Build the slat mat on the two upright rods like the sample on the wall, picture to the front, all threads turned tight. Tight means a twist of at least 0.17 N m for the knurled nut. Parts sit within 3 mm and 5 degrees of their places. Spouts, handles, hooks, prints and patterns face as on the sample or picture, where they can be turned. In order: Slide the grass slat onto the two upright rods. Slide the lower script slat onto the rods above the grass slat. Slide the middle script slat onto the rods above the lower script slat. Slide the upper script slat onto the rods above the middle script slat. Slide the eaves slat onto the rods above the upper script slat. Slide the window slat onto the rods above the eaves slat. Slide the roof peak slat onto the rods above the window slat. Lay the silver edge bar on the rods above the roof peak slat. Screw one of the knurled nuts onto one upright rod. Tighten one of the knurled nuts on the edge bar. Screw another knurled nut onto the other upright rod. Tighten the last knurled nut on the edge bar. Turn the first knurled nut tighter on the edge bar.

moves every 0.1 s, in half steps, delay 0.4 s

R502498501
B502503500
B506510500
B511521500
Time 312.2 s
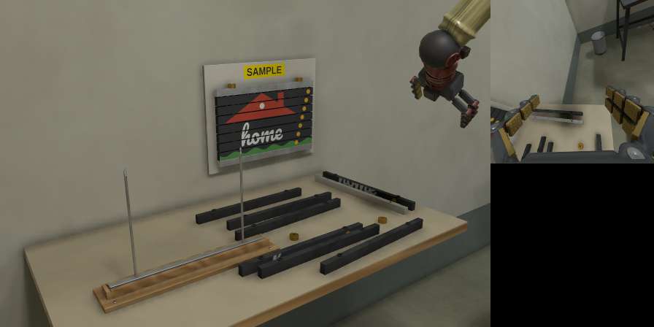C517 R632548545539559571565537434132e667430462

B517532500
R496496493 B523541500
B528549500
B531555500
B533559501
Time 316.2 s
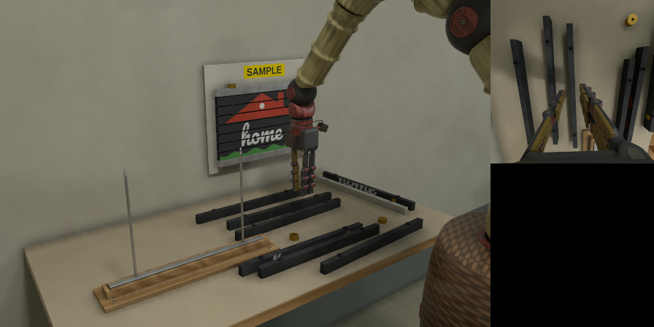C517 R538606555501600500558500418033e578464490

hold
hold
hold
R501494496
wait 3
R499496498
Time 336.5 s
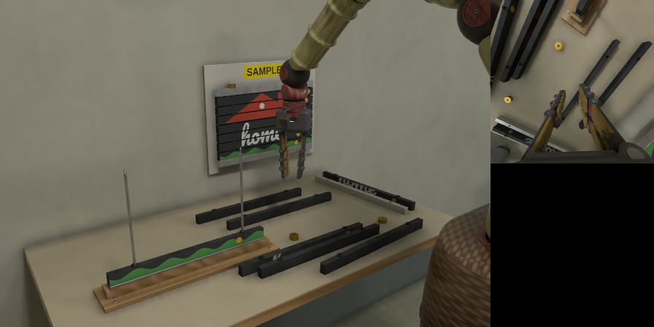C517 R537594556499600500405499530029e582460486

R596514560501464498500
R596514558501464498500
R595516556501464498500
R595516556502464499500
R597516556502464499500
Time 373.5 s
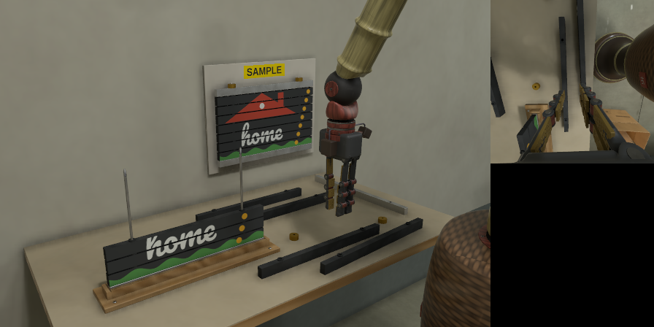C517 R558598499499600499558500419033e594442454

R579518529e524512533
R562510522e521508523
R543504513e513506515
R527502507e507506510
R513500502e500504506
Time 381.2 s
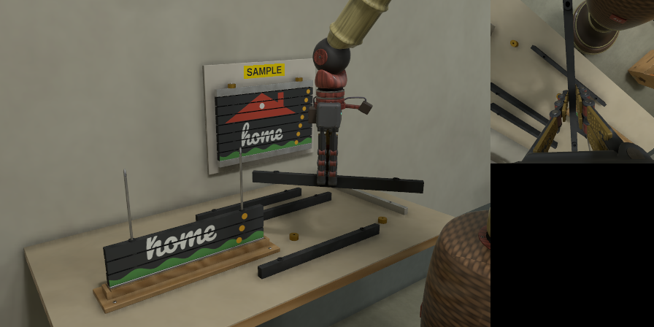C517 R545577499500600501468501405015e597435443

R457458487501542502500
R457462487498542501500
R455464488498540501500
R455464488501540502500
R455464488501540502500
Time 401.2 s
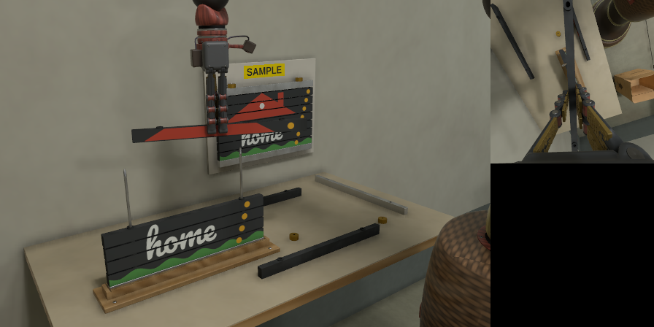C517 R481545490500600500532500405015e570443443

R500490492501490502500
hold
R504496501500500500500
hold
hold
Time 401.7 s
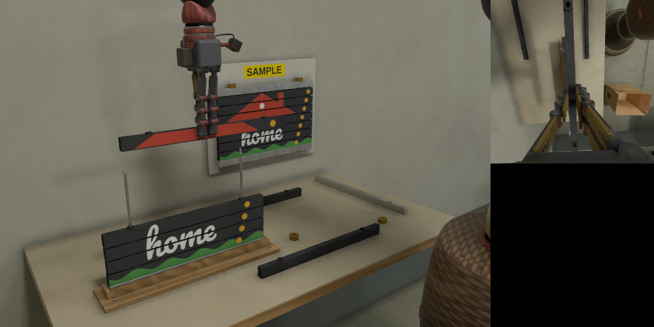C517 R477544482500600500554500416015e569443441

R502496499
hold
R504494501
R507494502
hold
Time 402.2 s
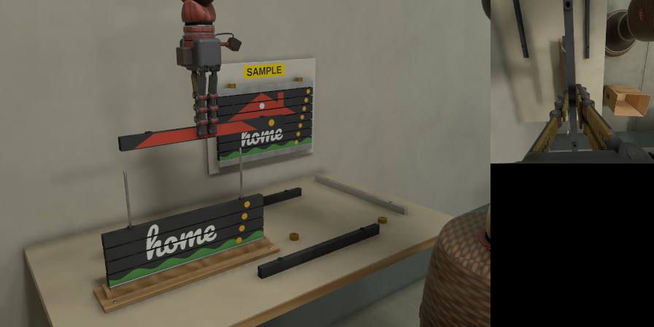C517 R477544482500600500555500417015e569443441

hold
hold
hold
hold
hold
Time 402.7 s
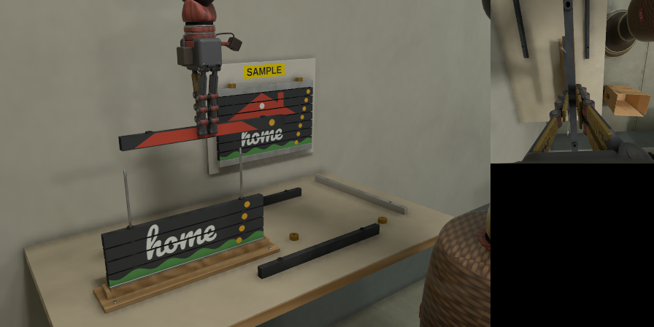C517 R477544482500600500555500416015e569443441

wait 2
R489500499502500501500
R476504496503500503500
R462512492504500505500
R456516492502500506500
R458520491502500506500
R465522495504500505500
R480522497
R491520498
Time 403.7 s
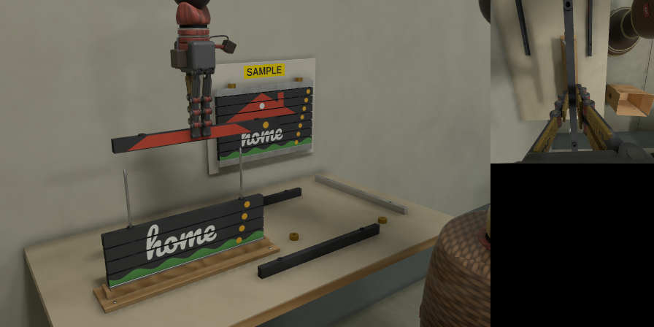C517 R471546481498600502555503416015e565446441

R499516498
R502514499
R502514499
R504516499
R506518498
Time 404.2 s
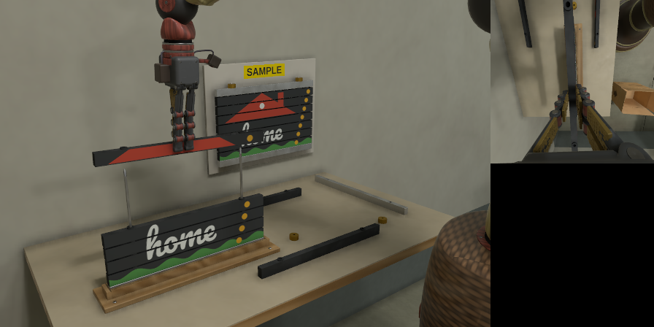C517 R464553480496600503555505417015e560449441

R506516498
R504514499
R504512499499500502500
R504506499
R504500501
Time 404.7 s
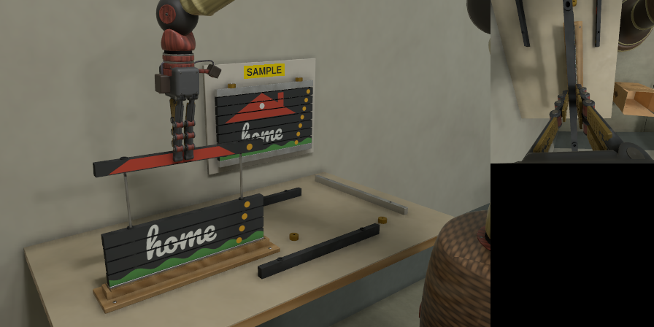C517 R464558480496600504555505417015e559450442

Re483504505
hold
hold
R501500502499500498500
R497508505497500497500
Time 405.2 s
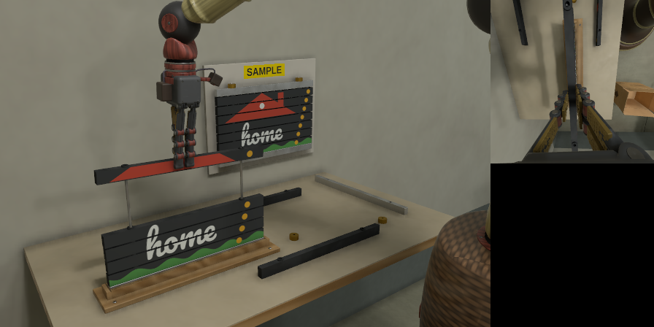C517 R464561480494600503555506417015e559451442

R497524505497500497500
R499538504
R504554499499500498500
R506562498499500496500
R506566498498500494500
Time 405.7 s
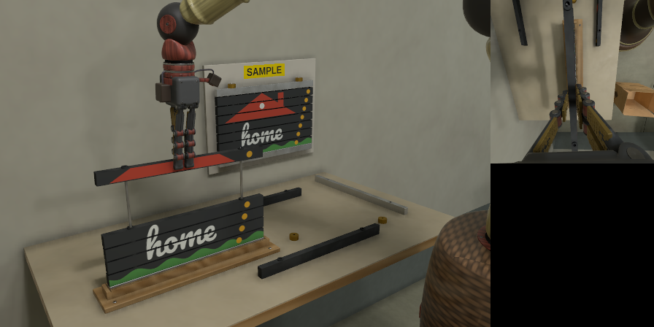C517 R464562480496600502555504417015e557452443

R502560499
R504550499
R504536499
R504522501
R504514501500500500518
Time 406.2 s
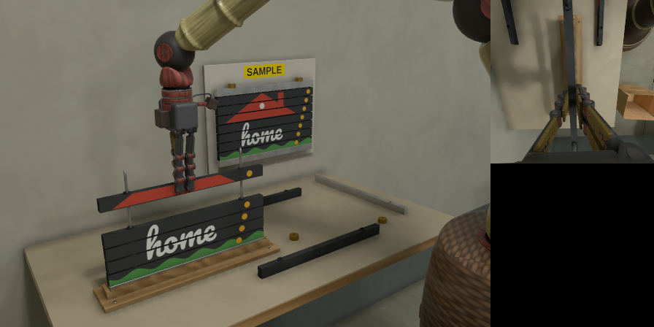C517 R463578480500600500555500417015e550460446

hold
hold
hold
hold
hold
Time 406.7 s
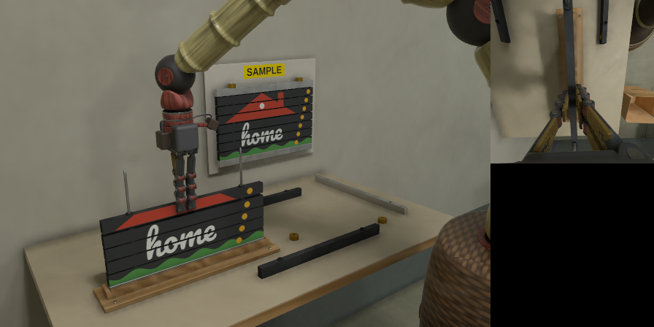C517 R463587480500600500555500417015e548462447

hold
hold
hold
hold
R504488499
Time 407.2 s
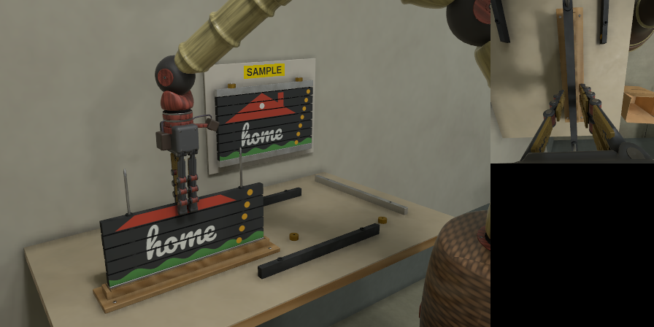C517 R463586480500600500555501417033e548462447

R504476499
R502458501
R506450507
R513454525
R522464548
R534474576
R543478594
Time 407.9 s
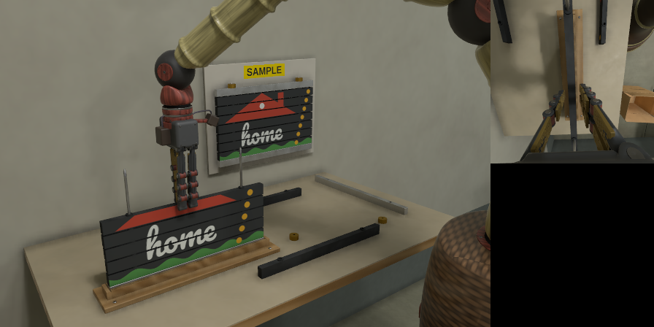C517 R463582480500600501555501417033e549461446

R548484605
R549486607
R549494607
R549500607
R548508605
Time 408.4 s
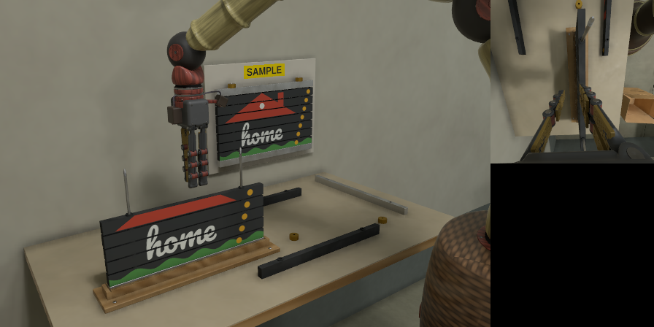C517 R471574497500600500555500417033e555458454

R548514605
R550524602
R549532600
R548544595
R545554591
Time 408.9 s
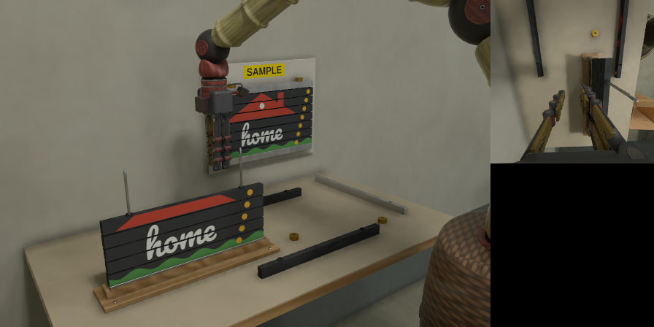C517 R481574521500600500555500417033e559460464

R542562588
R541566584
R542564584
R543560585502500499500
R542550584
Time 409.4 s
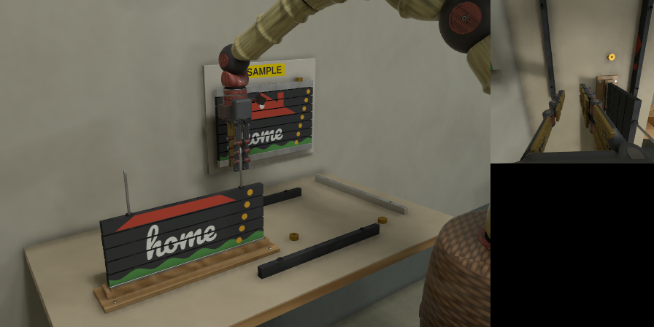C517 R494586549500600499555500417033e561472482

R541544578
R535532565
R527520553
R518508534
R510502520
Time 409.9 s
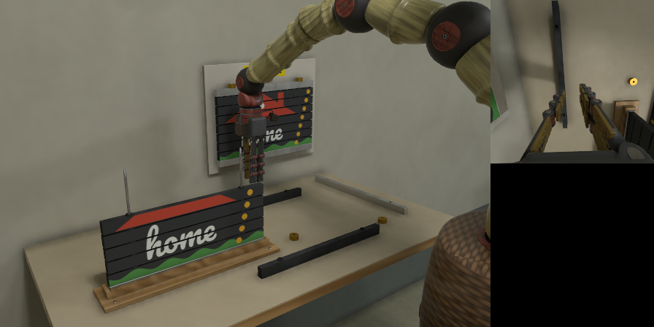C517 R505602571500600499555499417033e563488497

R504500507
hold
hold
hold
hold
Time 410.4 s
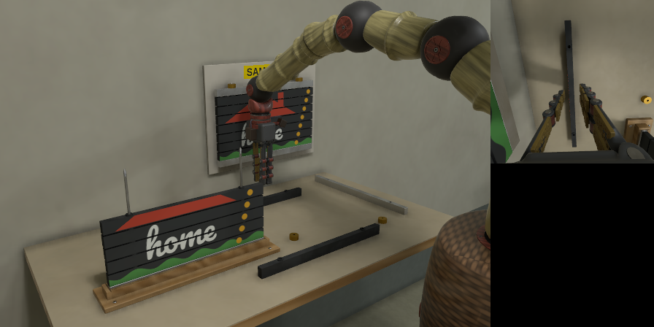C517 R510607582500600500555500417033e564495502

hold
R498494494
hold
hold
hold
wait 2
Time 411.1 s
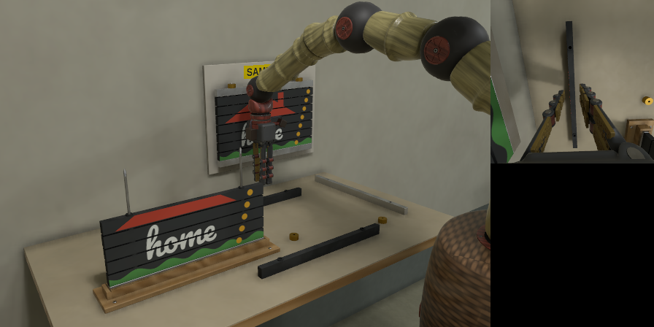C517 R510607582500600500555500417033e564494502

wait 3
R491500492
R481508485
R466522474
R457534466
R460548468
R470552475
R486552487
R496542495
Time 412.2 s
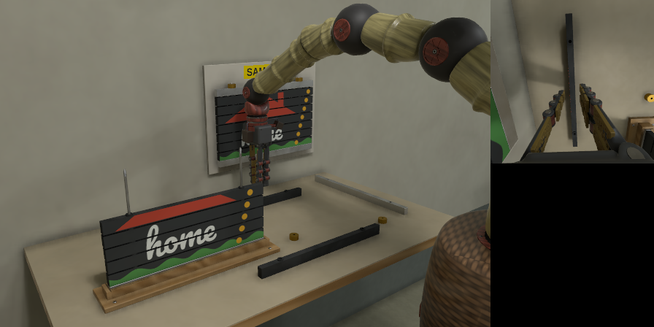C517 R505610579500600500555500417033e560498501

R501528498
R501516498
R501504498
hold
hold
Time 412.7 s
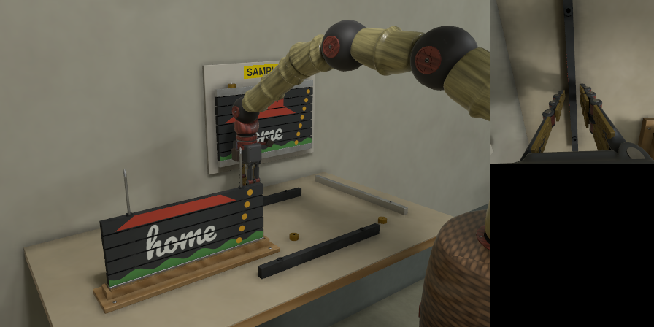C517 R499623575500600500555500417033e557505501

R501496498500500500467
hold
hold
hold
hold
hold
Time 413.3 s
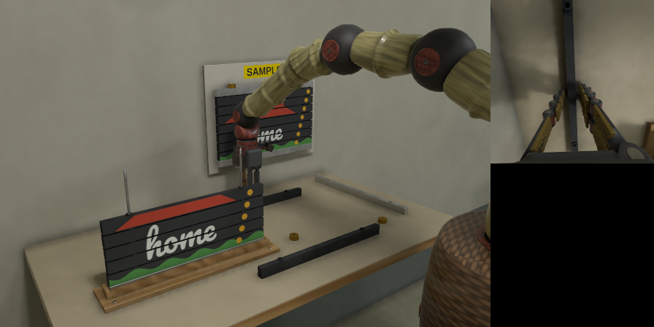C517 R499625575500600500555500417033e557506501

hold
hold
hold
hold
R501478498
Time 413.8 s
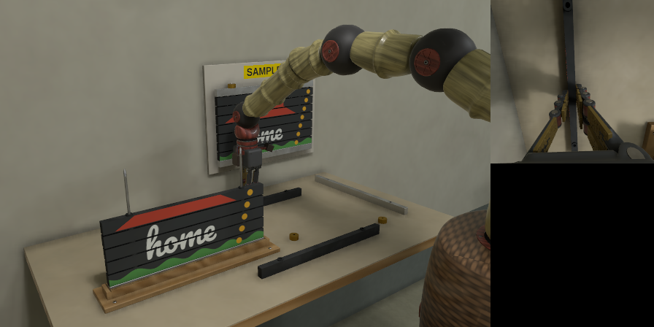C517 R499625575500600500555500417015e557506501

R501458496
R498438494
R496430487500506500500
R491420467500518500500
R483410447500530500500
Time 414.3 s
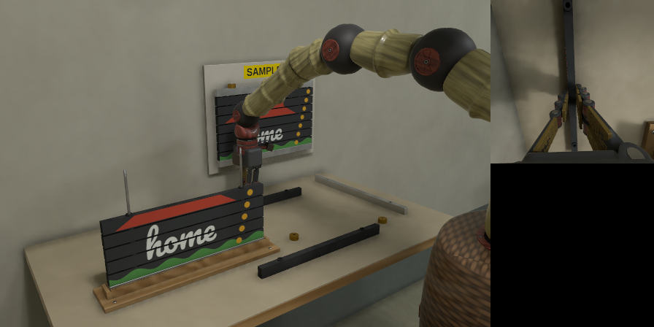C517 R499622575500600500555500417015e557504501

R477406434500536500500
R476406430499540498500
R474408430498542499500
R475410432498542501500
R476412432498540501500
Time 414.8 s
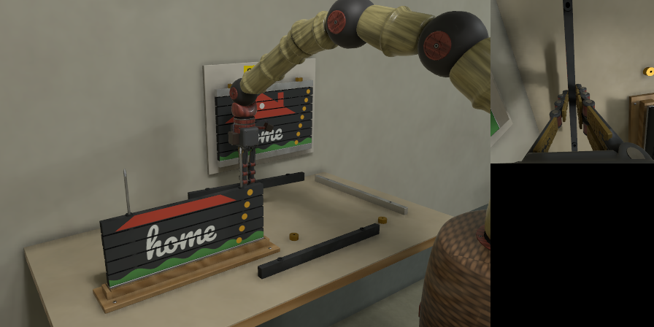C517 R496602566499600501539501408015e558487493

R478412431500540500500
R476414432499540498500
R476414432498542499500
R475416434498542501500
R476418436498542501500
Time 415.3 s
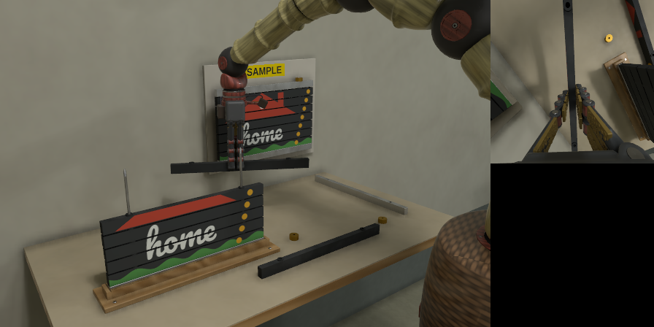C517 R490580549500600501503501400015e559471479

R478420438498540501500
R478424438498540501500
R477428442500540500500
R476434444500540500500
R478448450498540501500
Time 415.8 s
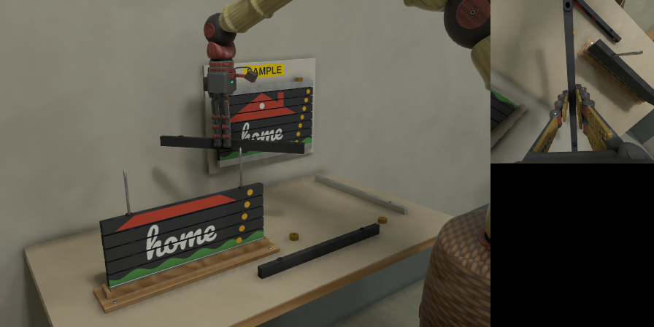C517 R483560533500600500467500406015e561460468

R479460456498540501500
R480474458498540501500
R478482458500542500500
R480490460500542500500
R481492462498540501500
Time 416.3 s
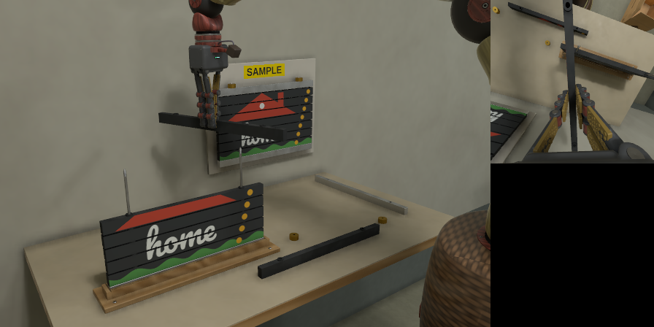C517 R477546519500600500435500424015e561454460

R484494465498540501500
R487494468498540501500
R487494470500540500500
R487496470501540502500
R487496470501540502500
